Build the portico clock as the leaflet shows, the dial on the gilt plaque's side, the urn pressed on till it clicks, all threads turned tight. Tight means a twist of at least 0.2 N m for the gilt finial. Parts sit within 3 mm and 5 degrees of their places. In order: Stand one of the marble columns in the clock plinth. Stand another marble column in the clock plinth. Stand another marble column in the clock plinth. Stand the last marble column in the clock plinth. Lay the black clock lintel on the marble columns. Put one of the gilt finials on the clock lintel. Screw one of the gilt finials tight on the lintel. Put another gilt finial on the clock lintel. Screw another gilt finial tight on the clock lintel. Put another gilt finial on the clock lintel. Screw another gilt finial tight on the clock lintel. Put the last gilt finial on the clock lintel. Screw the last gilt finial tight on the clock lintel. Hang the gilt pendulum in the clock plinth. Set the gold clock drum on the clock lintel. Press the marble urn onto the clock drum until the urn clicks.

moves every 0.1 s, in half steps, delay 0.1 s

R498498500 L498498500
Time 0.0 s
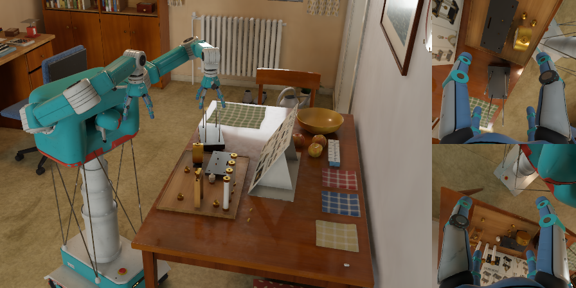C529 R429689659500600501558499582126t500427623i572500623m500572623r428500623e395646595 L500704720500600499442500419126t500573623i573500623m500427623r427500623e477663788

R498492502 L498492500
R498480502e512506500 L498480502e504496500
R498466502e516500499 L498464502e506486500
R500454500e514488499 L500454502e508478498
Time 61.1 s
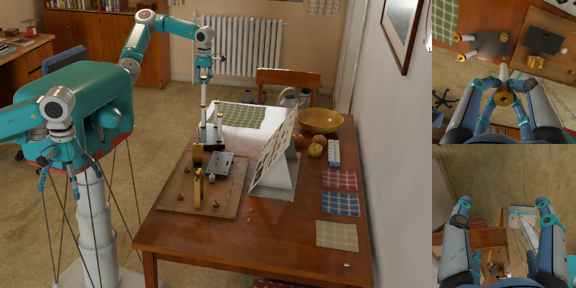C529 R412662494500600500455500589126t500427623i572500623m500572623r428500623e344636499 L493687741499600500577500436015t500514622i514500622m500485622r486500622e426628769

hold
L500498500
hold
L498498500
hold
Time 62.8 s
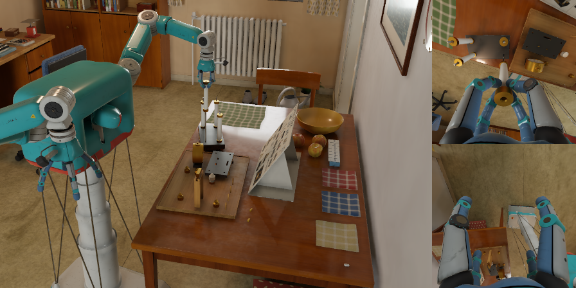C529 R412662494500600500455500589126t500427623i572500623m500572623r428500623e344636499 L496693741500600499577499436015t500514622i514500622m500485622r486500622e429629769

L498506500
hold
hold
L500500500
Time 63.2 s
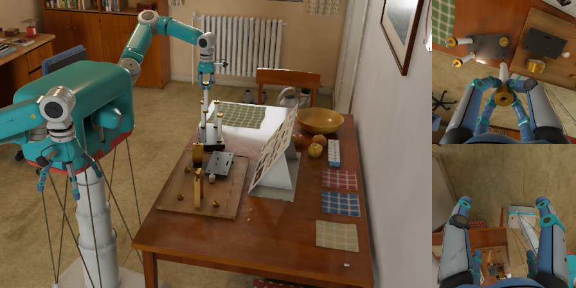C529 R412662494500600500455500589126t500427623i572500623m500572623r428500623e344636499 L496694741500600499577499436015t500514622i514500622m500485622r486500622e429629769

L500518500
L498542500500502500500
L498566500
L500580500i484501491r516501491
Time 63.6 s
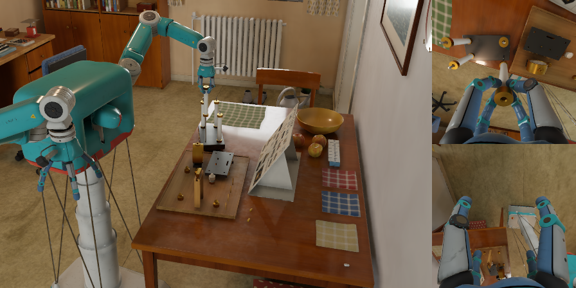C529 R411662494500600500455500589126t500427623i572500623m500572623r428500623e344635499 L496703741500600499577500436015t500514622i514500622m500485622r486500622e431630769

L498588500
L498588500500500500500
L498584500
L500578502
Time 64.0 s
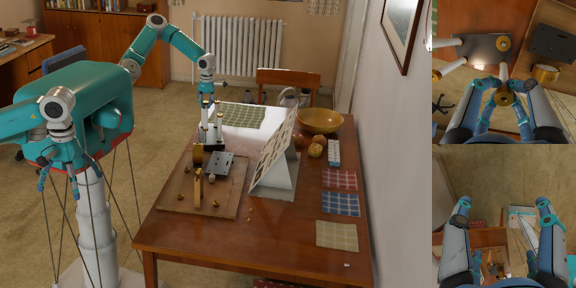C529 R412662494500600500455500589126t500427623i572500623m500572623r428500623e344636499 L496722741500600499576500436015t500514622i514500622m500485622r486500622e438634768

L500560502
L500540502
L498526500
L498520500
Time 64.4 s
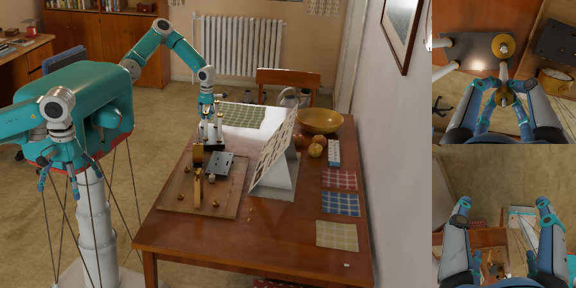C529 R411662494500600500455500589126t500427623i572500623m500572623r428500623e344635499 L496733741500600499577500436015t500514622i514500622m500485622r486500622e442639768

L500510500
hold
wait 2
L498498502t500494497i492501496m500509496r509501496
Lt500501500i499500500m500501500r501500500
